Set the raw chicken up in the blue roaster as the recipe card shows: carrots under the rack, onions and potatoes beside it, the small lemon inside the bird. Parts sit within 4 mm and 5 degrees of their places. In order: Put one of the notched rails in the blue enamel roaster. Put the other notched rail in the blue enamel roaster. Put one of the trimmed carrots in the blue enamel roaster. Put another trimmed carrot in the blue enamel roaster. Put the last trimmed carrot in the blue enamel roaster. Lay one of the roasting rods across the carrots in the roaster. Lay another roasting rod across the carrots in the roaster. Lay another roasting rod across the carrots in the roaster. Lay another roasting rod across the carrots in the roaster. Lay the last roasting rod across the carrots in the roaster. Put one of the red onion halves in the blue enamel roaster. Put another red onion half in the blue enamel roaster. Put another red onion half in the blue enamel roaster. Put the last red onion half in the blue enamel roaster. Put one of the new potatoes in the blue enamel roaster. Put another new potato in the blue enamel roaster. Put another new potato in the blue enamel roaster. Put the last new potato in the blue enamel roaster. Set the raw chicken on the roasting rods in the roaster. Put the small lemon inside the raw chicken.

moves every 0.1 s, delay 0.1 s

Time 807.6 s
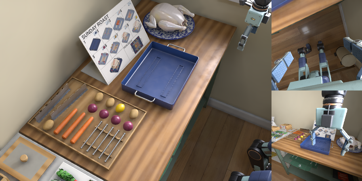C551 R624717500500600499560501580138e673631429

hold
B502502501
B508506503
B515512505
B523518508
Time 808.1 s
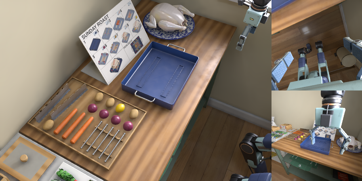C551 R621717499499600499560501580138e672631429

B529523510
B534527512
B539531513
B543534515
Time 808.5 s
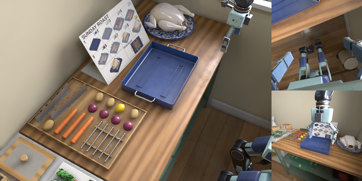C551 R601717497500600499557501582138e656631428

B544535515
B544536515
B543535515
B542533515
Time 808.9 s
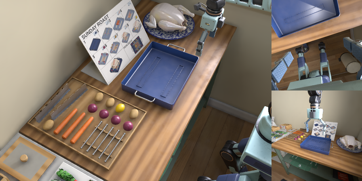C551 R567717491500600499553501585138e623631425

B538530514
B533527512
B528523510
B522517507
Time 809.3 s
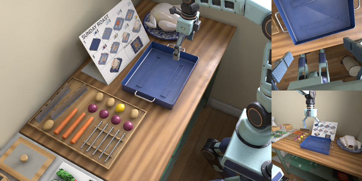C551 R544717485500600499549500587138e603631421

B515511505
B507506503
hold
hold
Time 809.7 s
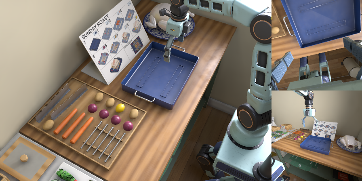C551 R538717484500600499548500588138e597631420

hold
hold
hold
B500502500
B500507500
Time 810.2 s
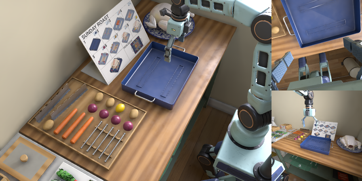C551 R539717484500600499548501588138e598631420

B501514500
B501521500
B501526500
B501529500
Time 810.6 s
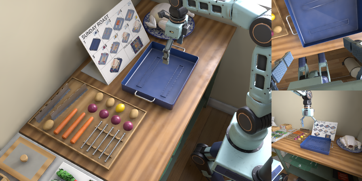C551 R536717479500600499548501588138e595631416

B501532499
B501533499
B502532500
B502531500
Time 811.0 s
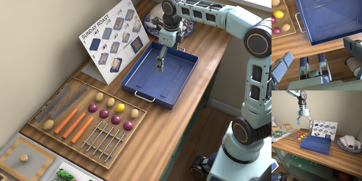C551 R528717466500600499549501587138e586631401

B501528500
B500523500
B501516500
B501509500
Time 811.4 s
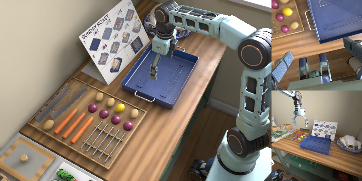C551 R522717456500600500549500587138e580631392

hold
hold
hold
hold
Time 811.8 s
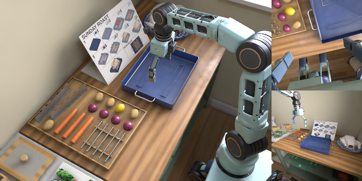C551 R521717455500600499549501587138e580631392

hold
R498487500500499500500
R492475500501497500488
R477474500502491499500
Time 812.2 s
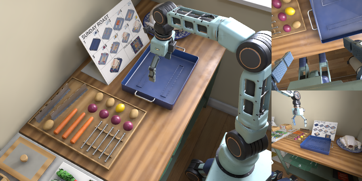C551 R520713455500600500547500588138e580631391

R462481501503485498478
R454490501504482498500
R453496500505482499489
R453499501505482499500
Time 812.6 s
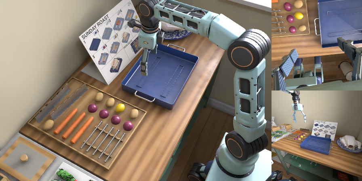C551 R506706455502600504530496595115e573634397

R453500501505481500484
R453500501505482500500
R453499501505482501483
R453501501505482501500
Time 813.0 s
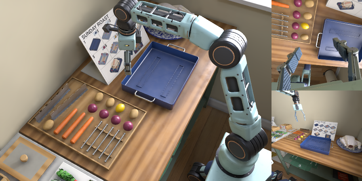C551 R483705456500599512499488599092e558642405

R453501501505481501484
R453500500505481502500
R453500501505482503484
R454499501505482503500
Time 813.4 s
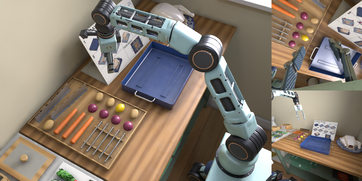C551 R465706456496598518474482595072e548649408

R454500500505482503484
R459500498505482503500
R464500495505482503483
R469500493504482503500
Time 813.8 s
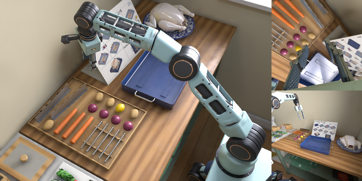C551 R444706456485596522447474581048e532663408

R471502493504482504484
R469510495504482504500
R467519497503483504495
R471534500502489503500
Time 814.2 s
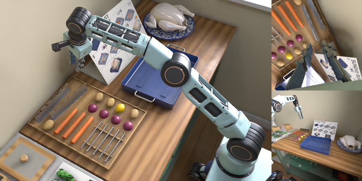C551 R430709453474594522429466562027e526669408

R479546504501495501500
R484550507
R483552508
R485552508
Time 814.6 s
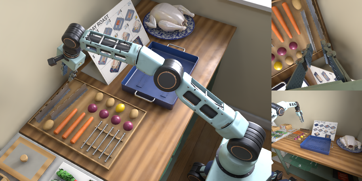C551 R422726454472594521425465556027e523675410

R487553506
R491552504
R496551502
R499539501500500501500e504505510
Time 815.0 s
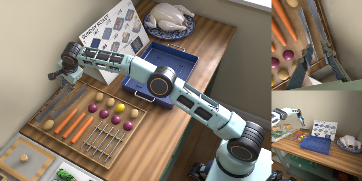C551 R416752457472594521425465556027e519687413

R500525500
R500511500
hold
hold
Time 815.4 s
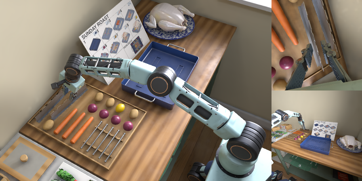C551 R416762457471593521425464556027e519688415

hold
hold
R499509500
R498518501
R497524502
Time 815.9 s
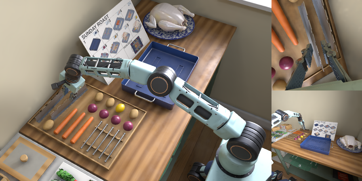C551 R416764457471593521425464556027e519690415

R497523503
R498519502
R498512501
R499505500
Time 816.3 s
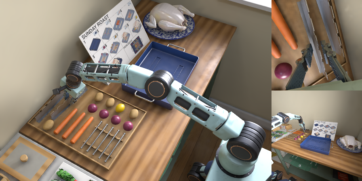C551 R415773458471593521425464556027e517694415

hold
hold
hold
R500500500500500500473
hold
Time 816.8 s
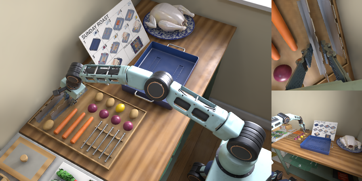C551 R415774458471593521425464556027e517695415

hold
hold
hold
hold
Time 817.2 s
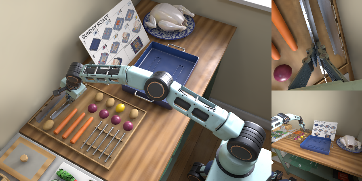C551 R415774458471593521425464556001e517695415

hold
hold
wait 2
R500493500
R501484500
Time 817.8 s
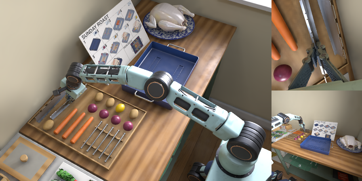C551 R415774458471593521425464556001e517695415

R508470500
R517463501499500499500
R531467502498499497500
R544479502497498496500
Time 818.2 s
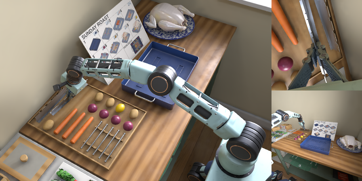C551 R418763458471594521425465556001e521686416

R551489503497498496500
R553494502497498496500
R552498503497498496500
R553500504497498496500
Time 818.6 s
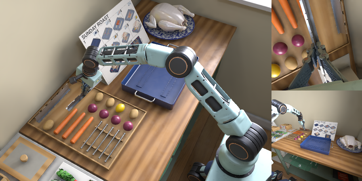C551 R442757459476596516421471555001e541663421

R551500508497499495500
R550500511497499495500
R549500515497498495500
R548500520497498495500e528493512
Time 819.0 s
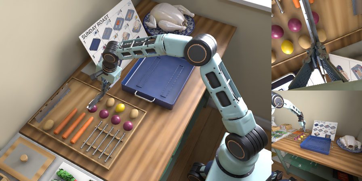C551 R462757462481597512419477554001e551657423

R545500524497498495500
R543500528497498496500
R540499532497498496500
R539500536498498495500
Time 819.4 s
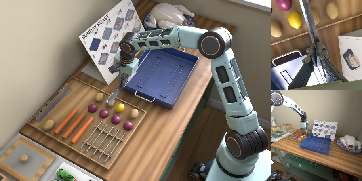C551 R484757474487599507416486552001e565655429

R535500539498499495500
R531500540498499496500
R530500543498498496500
R529501543498498496500
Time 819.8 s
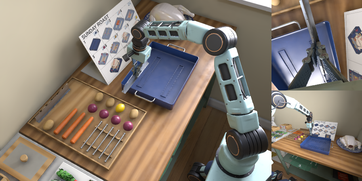C551 R497757489493600503414492550001e568659435

R528504542499499496500
R527510540499499496500
R522522532499499497500
R515532522500499498500
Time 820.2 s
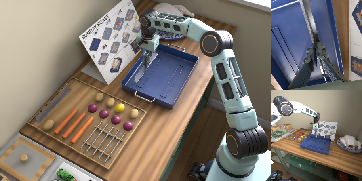C551 R511760509499600499412500548001e568674446

R507529511
R501520503
R500510500
hold
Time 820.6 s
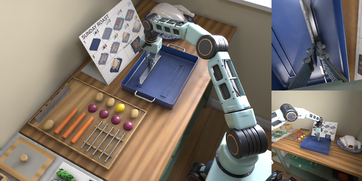C551 R514771514500600499412501547001e568679448

hold
hold
hold
R499505500
R499509500500500501500
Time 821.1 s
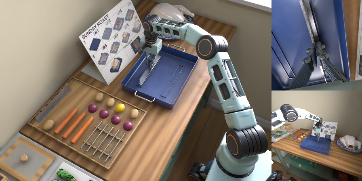C551 R514772514500600499412501547001e568679448

R499509500
R500506500
R500503500
R500501500500500500510
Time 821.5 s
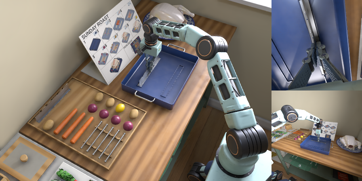C551 R514776514499600499412500547001e568680449

hold
hold
hold
hold
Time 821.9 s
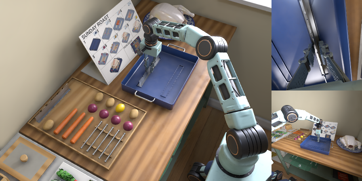C551 R514776514499600499412500547016e568680449

hold
R500488500
R499474500
R496461498
R489456494501500501503
